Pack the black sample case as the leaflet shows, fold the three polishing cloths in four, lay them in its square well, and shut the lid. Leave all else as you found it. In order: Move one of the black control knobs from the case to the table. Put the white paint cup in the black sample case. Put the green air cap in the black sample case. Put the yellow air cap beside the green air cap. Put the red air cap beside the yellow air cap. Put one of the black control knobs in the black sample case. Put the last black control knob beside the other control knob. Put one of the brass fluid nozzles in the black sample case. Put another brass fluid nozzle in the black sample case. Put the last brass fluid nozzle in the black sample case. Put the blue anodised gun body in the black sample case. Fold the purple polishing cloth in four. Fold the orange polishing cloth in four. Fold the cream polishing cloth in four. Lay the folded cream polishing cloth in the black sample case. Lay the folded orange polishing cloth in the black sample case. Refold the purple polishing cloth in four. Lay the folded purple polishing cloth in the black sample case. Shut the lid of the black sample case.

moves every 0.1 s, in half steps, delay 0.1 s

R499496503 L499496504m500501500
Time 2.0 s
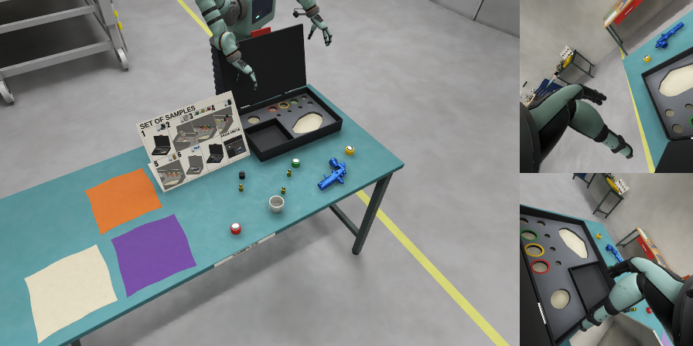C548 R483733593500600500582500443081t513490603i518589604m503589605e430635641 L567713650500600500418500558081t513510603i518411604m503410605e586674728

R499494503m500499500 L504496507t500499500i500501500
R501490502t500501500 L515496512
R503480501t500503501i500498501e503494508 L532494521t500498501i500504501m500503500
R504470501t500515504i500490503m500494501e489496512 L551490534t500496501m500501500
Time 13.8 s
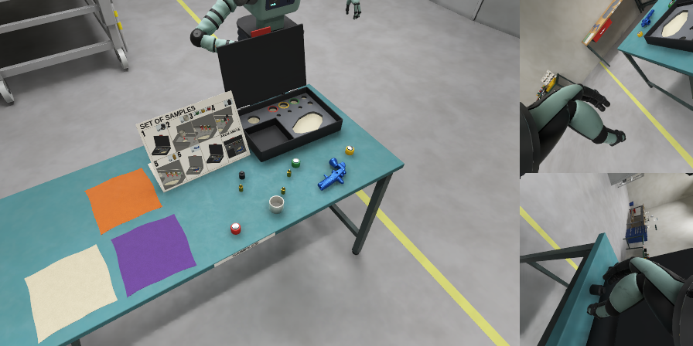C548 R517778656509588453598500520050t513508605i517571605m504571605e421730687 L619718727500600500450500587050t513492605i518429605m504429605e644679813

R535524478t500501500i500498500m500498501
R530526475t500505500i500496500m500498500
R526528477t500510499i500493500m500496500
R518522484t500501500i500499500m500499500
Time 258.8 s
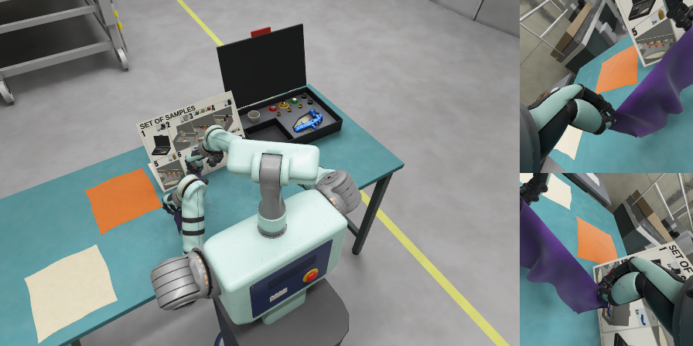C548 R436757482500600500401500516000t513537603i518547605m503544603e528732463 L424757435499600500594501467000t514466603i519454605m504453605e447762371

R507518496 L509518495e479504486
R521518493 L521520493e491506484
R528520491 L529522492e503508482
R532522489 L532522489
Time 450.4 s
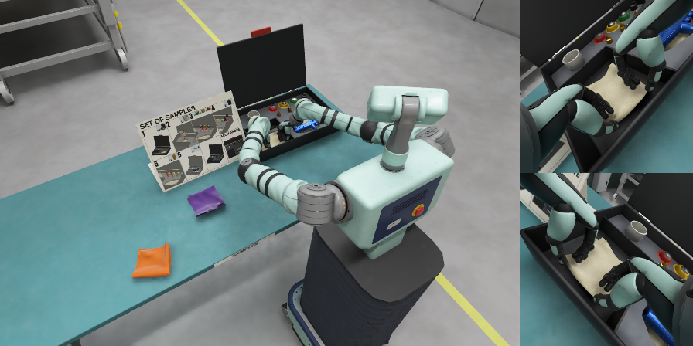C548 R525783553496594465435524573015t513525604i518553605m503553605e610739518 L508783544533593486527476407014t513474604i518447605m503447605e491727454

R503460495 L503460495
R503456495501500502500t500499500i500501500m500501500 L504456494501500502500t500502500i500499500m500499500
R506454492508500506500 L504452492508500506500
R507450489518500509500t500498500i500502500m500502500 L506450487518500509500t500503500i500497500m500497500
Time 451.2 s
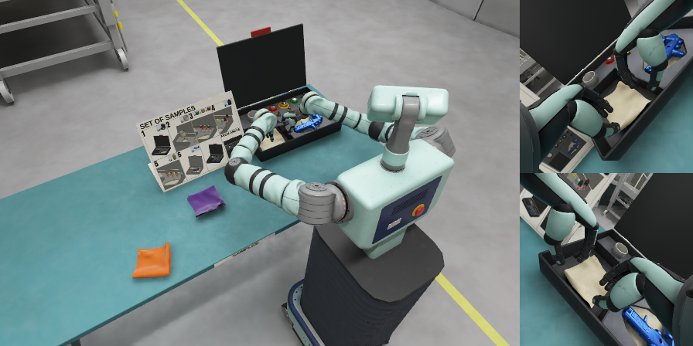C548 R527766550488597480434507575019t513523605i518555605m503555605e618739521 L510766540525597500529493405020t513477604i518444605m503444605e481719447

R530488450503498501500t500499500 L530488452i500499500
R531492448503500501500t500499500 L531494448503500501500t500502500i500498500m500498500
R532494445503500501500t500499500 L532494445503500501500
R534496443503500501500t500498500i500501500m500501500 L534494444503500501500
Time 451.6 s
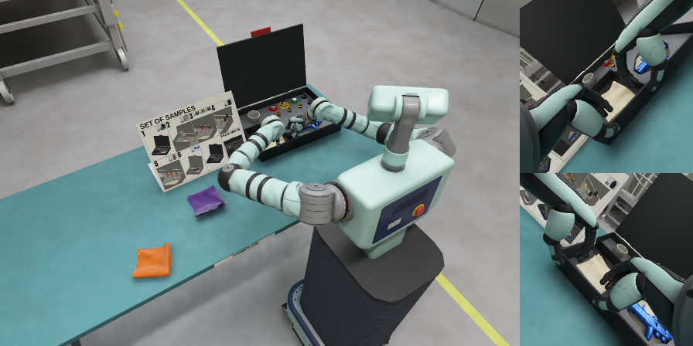C548 R534763539485598485434502575023t512522604i518557605m503557605e626744521 L517764529522597505529499404023t512478604i518443605m503443605e476719440

R532496445503500501500 L532494445503500501500
R532494445503498501500i500502500m500502500 L532494445503500501500t500501500i500499500m500499500
R532494445503498501500 L532494445503500501500
R531496448503500501500t500499500 L533494447503500501500t500502500i500498500m500499500
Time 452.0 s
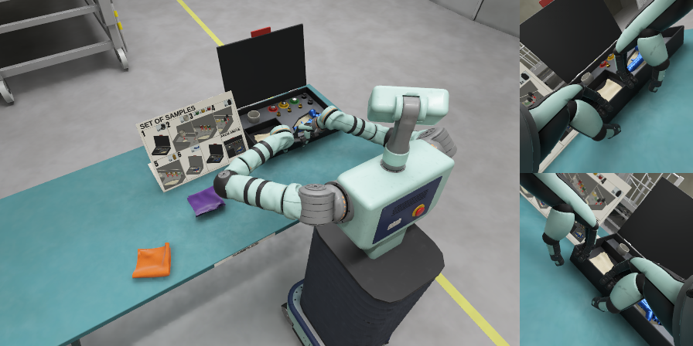C548 R540762528483598487434498575025t512520604i518558605m503558605e633749518 L523763518521598508529501404025t512479604i518442605m503442605e473720435

R529496453502500499500 L529496453501500502500i500499500
R525496460502500499500 L523496461501502502500
R518498471 L518496471
R512498479 L513496481501500502500
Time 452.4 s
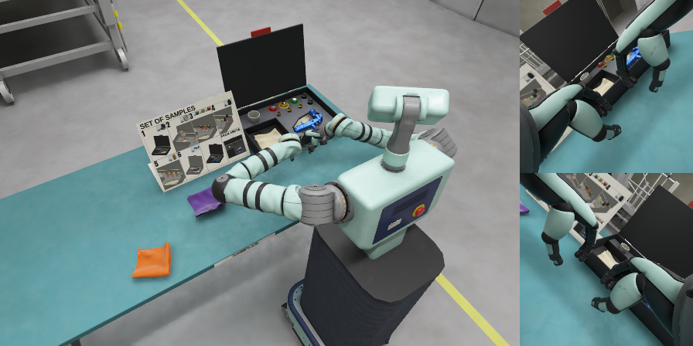C548 R547762518482598490434496575027t512520604i518559605m503559605e637752516 L529762508519598510529504404028t512481604i518441605m503441605e472721431

R505496490500500500500 L507498489
hold
R501498497
hold
hold
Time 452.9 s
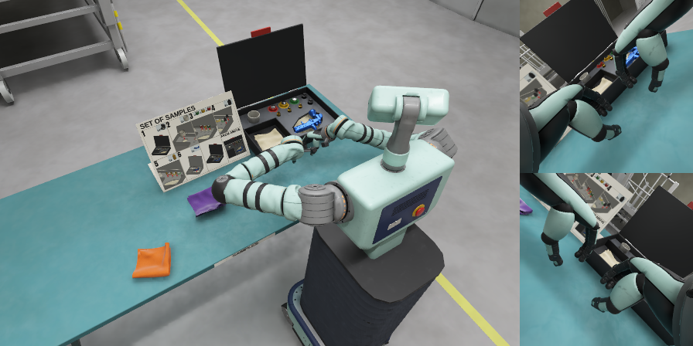C548 R548762515482598490434496575027t512520604i518559605m503559605e638753515 L531762506519598510529504404028t512481604i518441605m503441605e472722431

hold
B500501500
B499505499
B497511498
B495518498
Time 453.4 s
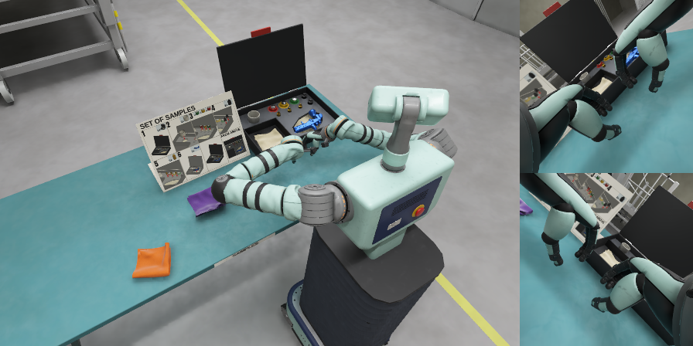C548 R548762515482598489434496575027t512520604i518559605m503559605e637753515 L530762505518598510528504404028t512481604i518441605m503441605e471722430

L496496493 B494524497
B493529496
B491534496
B490539495
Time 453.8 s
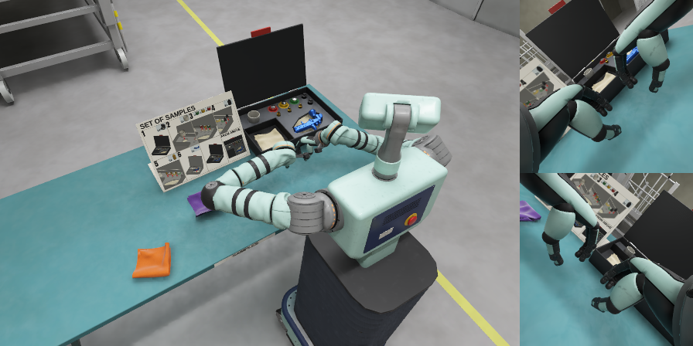C548 R540762507482598490435496576027t512520604i518559605m503559605e630753507 L522762497519598510527504404028t512481604i518441605m503441605e463722424

B489544494
B488549494
B487553494
B486556493
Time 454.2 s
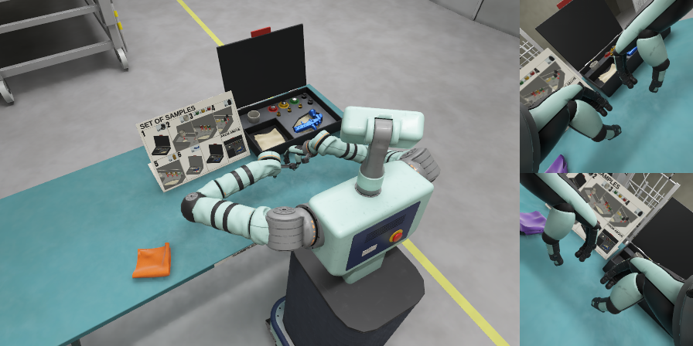C548 R527762493481598490436496577027t512520604i518559605m503559605e618753492 L509762484519598509526504403028t512481604i518441605m503441605e449722412

B485560492
B484563492
B484565492
B484566492
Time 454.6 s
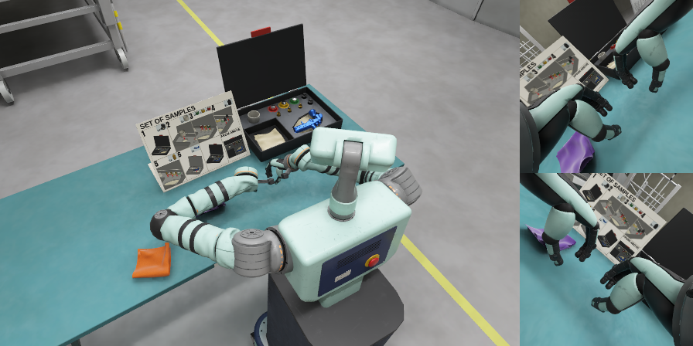C548 R508762475481598491438496579027t512520604i518559605m503559605e600753473 L490762466519598509523504403028t512481604i518441605m503441605e429722397

B483568491
B483569491
B483570491
B482569491
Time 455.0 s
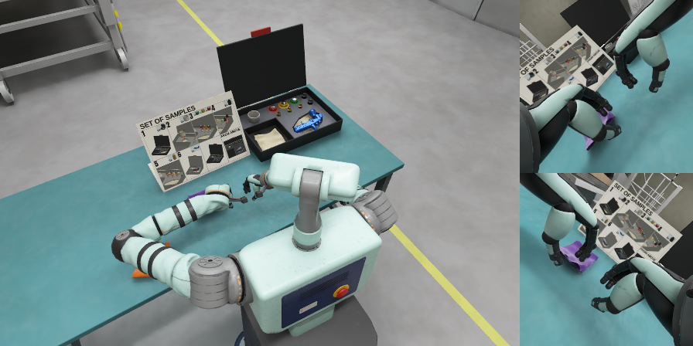C548 R487762455481598491440496580027t512520604i518559605m503559605e579753451 L469762447519598508521504402028t512481604i518441605m503441605e406722380

B483568492
B484567492
B484565491
B484563492
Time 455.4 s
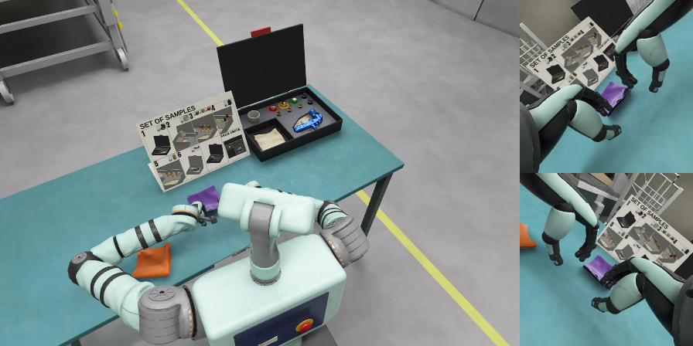C548 R468762438481598492442496582027t512520604i518559605m503559605e557753429 L449762431520598508518504402028t512481604i518441605m503441605e383722363

B485560493
B486557493
B486554493
L504496501500500500500 B487550493
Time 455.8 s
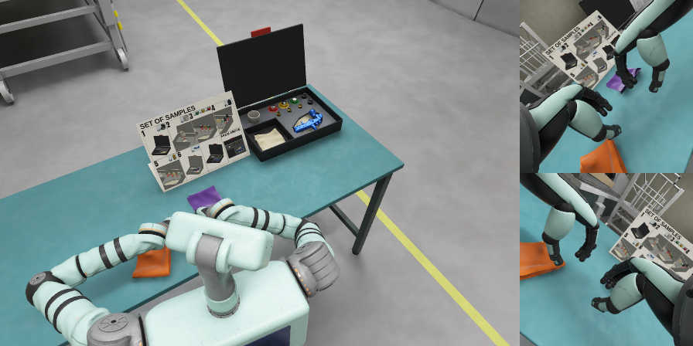C548 R448762422481598492444496583027t512520604i518559605m503559605e537753411 L429762415520598508516504401028t512481604i518441605m503441605e361722348

L504496499 B489544494
B490540495
B491535496
B493530496
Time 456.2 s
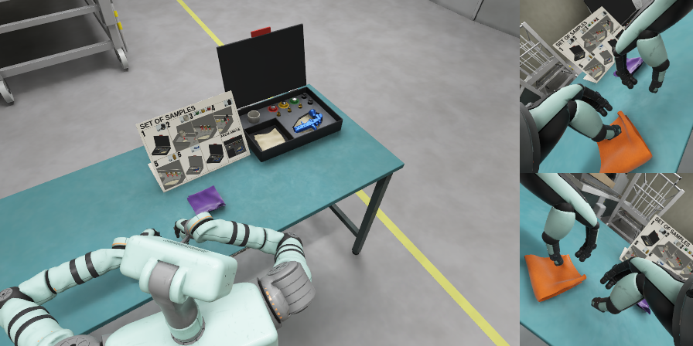C548 R431762409481598493446496584027t512520604i518559605m503559605e522753397 L413762402520598507514504401028t512481604i518441605m503441605e345722338

B494524497
B495518498
B497512498
B499506499
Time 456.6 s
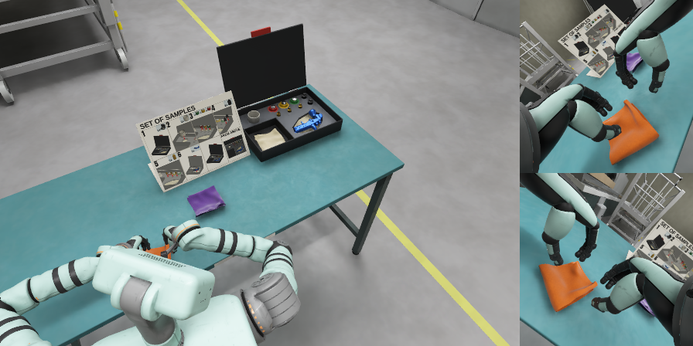C548 R424762403481598493447496585027t512520604i518559605m503559605e513753390 L405762396520598507513504401028t512481604i518441605m503441605e336722332

hold
hold
hold
hold
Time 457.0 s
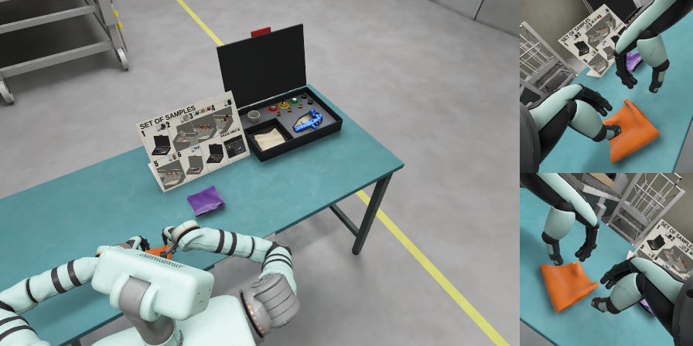C548 R424762403480598493447496585027t512520604i518559605m503559605e512753389 L405762396520598507513504401028t512481604i518441605m503441605e335722332

hold
hold
hold
hold
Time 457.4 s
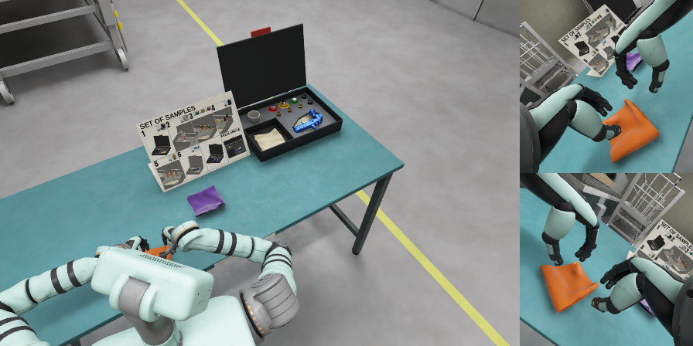C548 R424762403481598493447496585027t512520604i518559605m503559605e512753389 L405762396520598507513504401028t512481604i518441605m503441605e335722331

R495512491502506499500 L492512494503506501500
R487526481503510501500i500501500 L482526489503512501500
R484530476503512501500 L477530489503514501500
R484530478504512501500 L479530488504514501500
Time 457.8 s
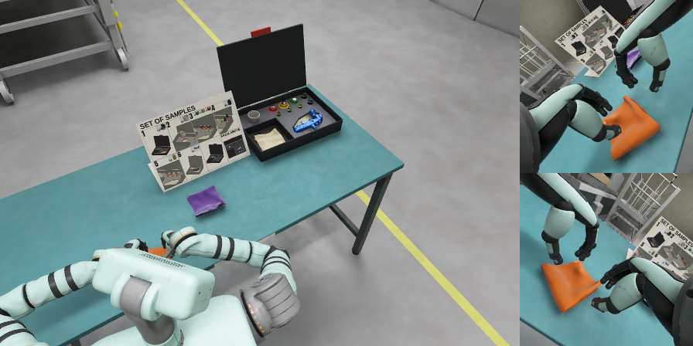C548 R422765401480598494450495587027t512520604i518559605m503559605e511755387 L403765395520598507509505401028t512481604i518441605m503441605e333723328

R485530480504512501500 L479530488504512501500
R487530479503512501500 L480530490503512501500
R487532481503514501500 L480530490503514501500
R487532481503514501500t500499500m500501500 L479530488502514499500i500499500m500499500
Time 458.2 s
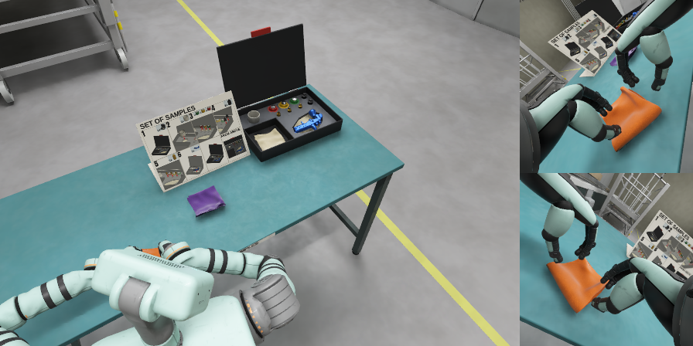C548 R418773396479598499460492591028t512519604i518560605m503559605e507760381 L398773393520598507497508400028t512481604i518441605m503441605e330726321

R487528481504512501500 L482530489502512499500
R488528483504510501500 L484530490504512501500
R494528487e496504493 L489528493503508501500
R498526494500502500500e503500501 L495524497
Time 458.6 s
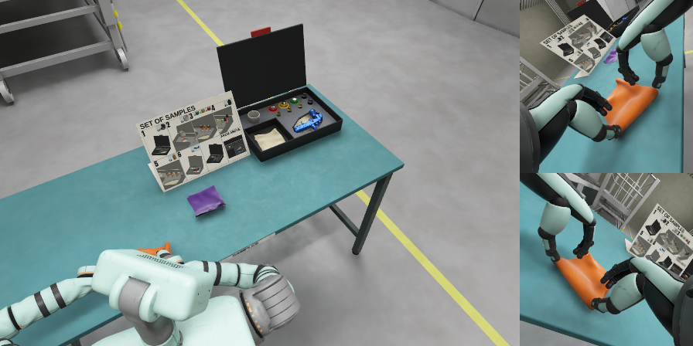C548 R415780393479598503468490594029t512519604i518560605m503560605e503764376 L394780391520598508488510401029t512481604i518440605m503440605e328727315

R501524497e505498503 L499524498
R502522499 L502524499
R502518499 L504518499
R503516497 L503516497
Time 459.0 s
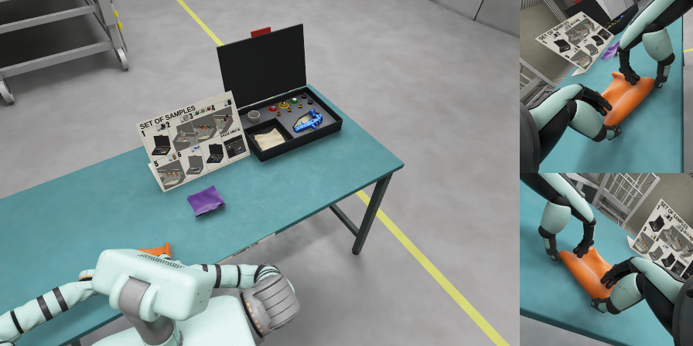C548 R415786393479598503469490594029t512519604i518560605m503560605e504764376 L393787391520598507487510401029t512481604i518440605m503440605e329730314

R502512499 L501510497
R502506499 L502504499
L502502499
hold
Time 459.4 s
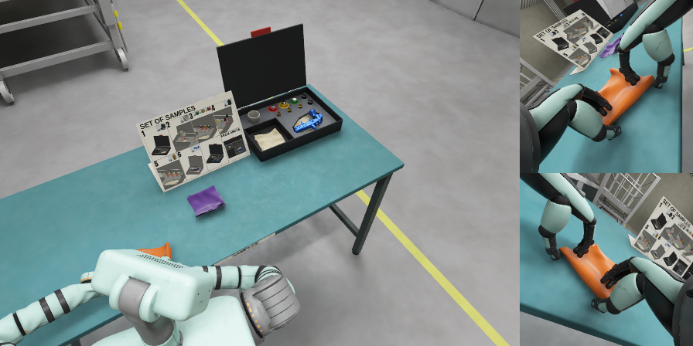C548 R415789393479598503469490594029t512519604i518560605m503560605e505765375 L393789391520598507487510401029t512481604i518440605m503440605e329732313

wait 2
R502498499
R502500499 L502500499
R499502498 L504502499
R499502498 L504504499
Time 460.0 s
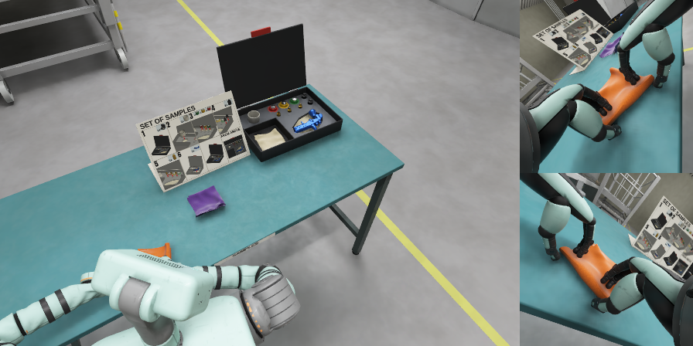C548 R415789393479598503469490594029t512519604i518560605m503560605e505765375 L393790391520598507487510401029t512481604i518440605m503440605e330732313

R502500499 L502504499
R502502499t501500500 L502504499m501500500
hold
Rt501499500 Lt501501501
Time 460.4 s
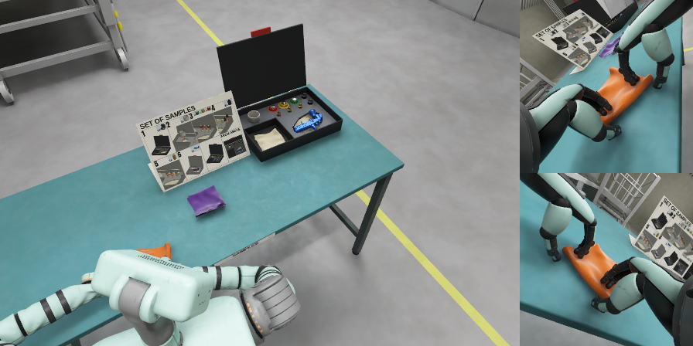C548 R415790392479598503469490594028t512519604i518560605m503560605e505765375 L393790391520598508487510401029t512481604i518440605m503440605e330733313

R501502502 Lm500499501
L502504499
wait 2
Rt501499501
R500502500498500501500 L502504499498500501500
Rt501500500 L502502499t501498500i500501500m500501500
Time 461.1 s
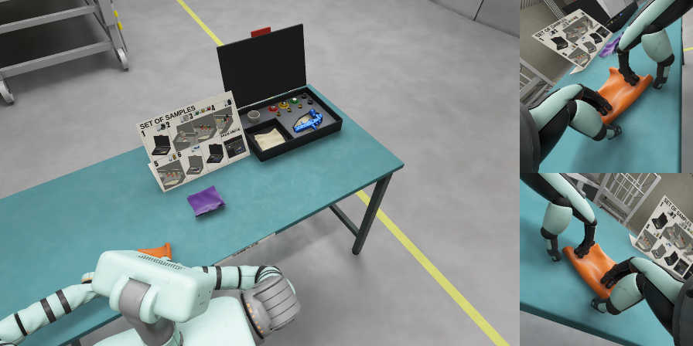C548 R415790393479598503468490594029t513519604i518560605m503560605e505765376 L393790391520598507487510401028t512481605i518440605m504440605e330733314

R501504502t501505499i500497500m500498500 L503502501t501492498i500505499m500503499
R501502502t501511498i499493499m500496499 L503502503t501487497i500508498m500504499
R499502503t502517496i499490498m500495499 Lt502482495i500511497m500506498
R499500503t501513497m500495499 L501500502t501490497i500507498m500504499
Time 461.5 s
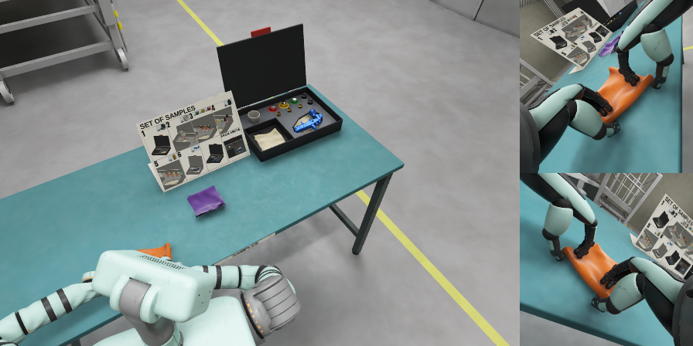C548 R415790393479598502468491594026t513520604i518558605m503559605e505764376 L393790391520598506487509401022t513477604i518443605m504442604e330733314

R501498502t501511497i500493498m500495500 L503500501t499507503i500496502m500499502
Rt500508497i500494498m500495499 L503500501t499507503i500497502m500501502
R501500502t500508497i500494498m500495499 L503500501i500499502m500501502
R501502502i500494499 L503502501t500499501i500503501m500502502
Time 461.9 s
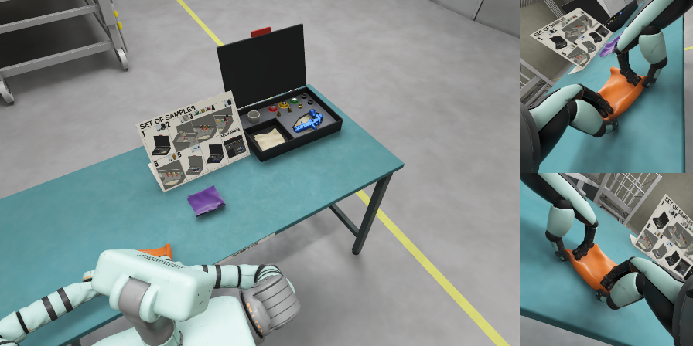C548 R414790394479598502468491594004t515535601i517549603m503553603e505764376 L393790392520598507487509401013t513472604i518446605m504446604e330733315

R501500502t500507498m500497500 L503502501i500504500m500503501
R501500504t500508497i500494498m500497500 L503504501t500496500i500505500m500503501
R499502504t500509497i500493498m500496500 L501504502m500503501
Rt500510497 L501504502t500495500i500505500m500498501
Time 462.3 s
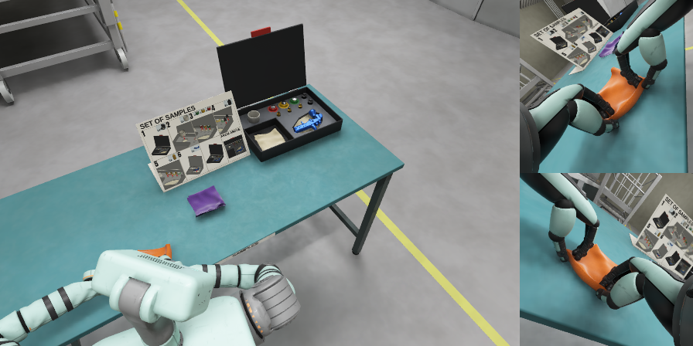C548 R414791394479598502468491594002t515535601i518548604m503550603e505764376 L394790392520598507487510401009t513472605i518450605m504449604e331733315

R501502502m500497500 L503504501t499494500i500506500
R501502504t500511496i499492497m500497500 L503504501i500506500
Ri499491497m500496500 Lt499493499i500507498
L501504502t500494498i500505498
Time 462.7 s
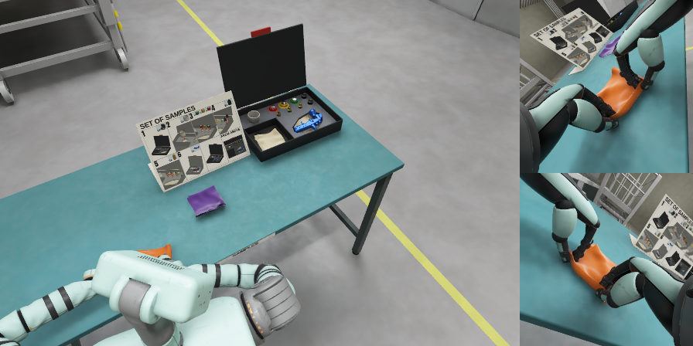C548 R414790395479598503468491594001t515535602i518548604m503549603e505764377 L394790393520598507487509401005t513469606i518455606m504448604e331733316

Rt500512495 Lt500485495i499509497m500503500
Ri499490496m500496499 Lt501478492i498513495m500506499
Lt502476490i498514494m500506498
hold
Lt502476490
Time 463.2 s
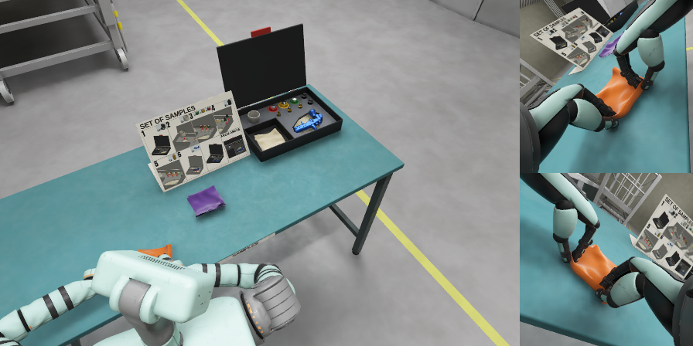C548 R414790395478598503468491594000t515535602i517548604m503547603e505764377 L394790393520598507487509401002t513469606i518457606m504451604e331733316

Li499515493
hold
L500502500
R502500499 L500498500
R502494499 L500494500
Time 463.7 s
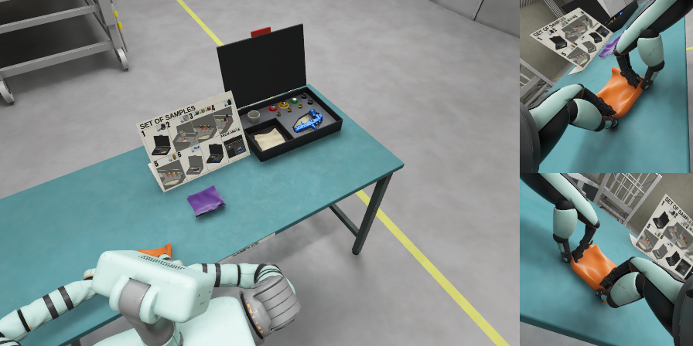C548 R414790395478598502468491594000t515535602i517548604m503546603e505764377 L394790393520598506487509401001t514468605i519457606m504451604e331733316

R501490502 L502490499
R501486502 L502484499
R502478499 L503478501
R503472501t501512495 L503472503
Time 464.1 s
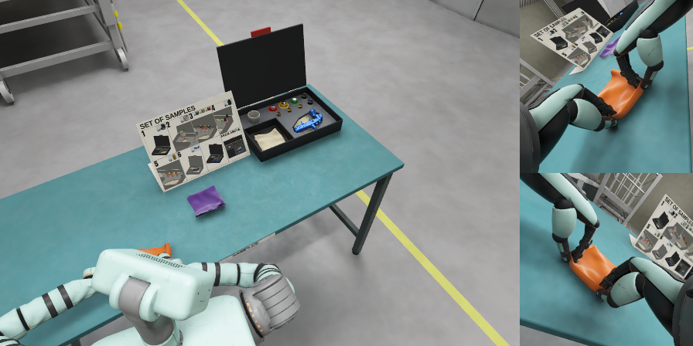C548 R414789395479598502468491594000t514535602i516547604m503546603e504764377 L393789393520598506487509401001t513467605i519457606m504451604e330732316

R502468506 L502468506
R503464509m501497499 L503466508
R504460513500498500500 L504460511500496500500
R506458519500494500500e500482525 L507456515500494500500
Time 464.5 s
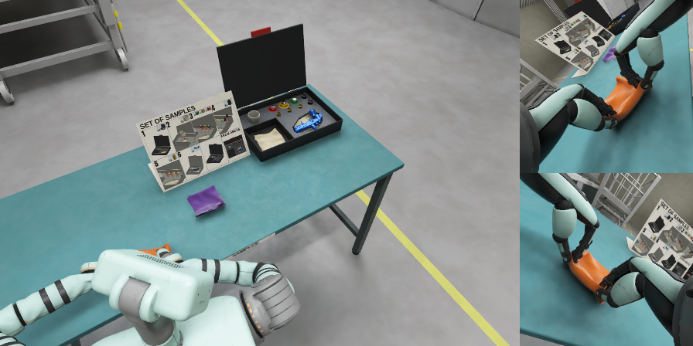C548 R414782397479598502468491594000t514535602i516547604m503546603e503763377 L394782395520598506487509401001t513467605i519457606m504451604e330728318

R508454523500492500500e504476530 L509454516500492500500
R510452524500492500500 L512452517500492500500
R510452524500492500500 L513452519500492500500
R510452524500492500500 L510452518500492500500
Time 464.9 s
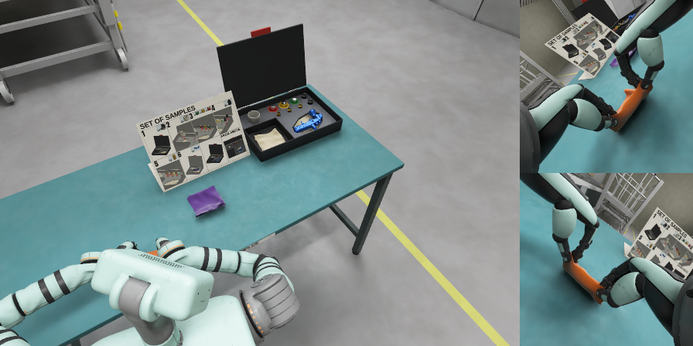C548 R415773402479598501463491593000t514535602i516547604m504546604e503759382 L395773399520598507493509401001t513467605i519457606m504451604e330724322

R509450522502492499500 L509450516500492500500
R509452520502492499500 L511452515500492500500
R508450518500492500500 L512450511500492500500
R509448514500492500500e502470527 L511448509500492500500
